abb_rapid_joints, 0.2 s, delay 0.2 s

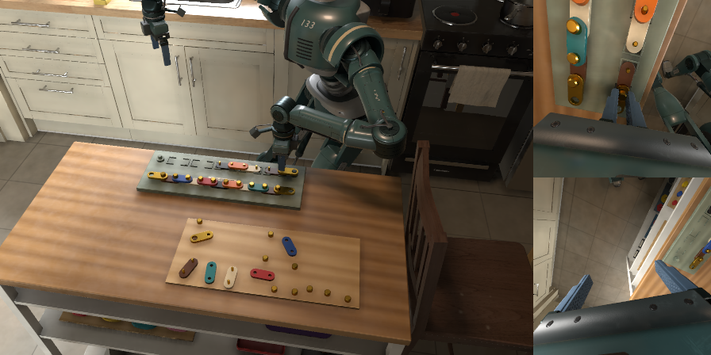R joints 112 33 -99 79 -73 97 -135, 525 -185 269, 0 0 -100, 0 100 0, 110. L joints 58 72 -72 133 -106 87 24, 317 270 59, 1 0 -100, -59 -81 -1, 14. Torso joints 384. Base. Camera 838 1180 1043, -32 -63 -71, -89 46 0
T_ROB_R: MoveAbsJ [111.7,33.2,-98.8,78.8,-72.9,96.7,-134.8], vmax, fine, tool0;
T_ROB_R: g_MoveTo 110.0;
T_ROB_L: MoveAbsJ [58.0,72.3,-71.6,133.4,-105.7,87.5,23.9], vmax, fine, tool0;
T_ROB_L: g_MoveTo 14.5;
Set_torso [383.9];
Set_base [0.0,0.0,0.0];

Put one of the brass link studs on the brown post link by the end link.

T_ROB_L: MoveAbsJ [57.1,71.9,-72.2,132.8,-107.0,86.6,23.3], vmax, fine, tool0;
T_ROB_L: g_MoveTo 0.0;
Set_base [-0.2,0.0,0.0];
